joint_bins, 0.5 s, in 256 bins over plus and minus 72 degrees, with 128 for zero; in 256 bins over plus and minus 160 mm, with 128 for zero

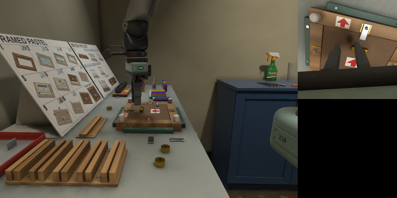R joints 13 36 -26 110 24 39 108, 446 -271 71, 0 0 -100, 31 -95 0, 27. Torso joints 513. Base. Camera 392 326 219, 2 -97 -23, -100 -2 0

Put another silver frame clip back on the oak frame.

128 111 150 156 106 111 63 62 128 128 128 128
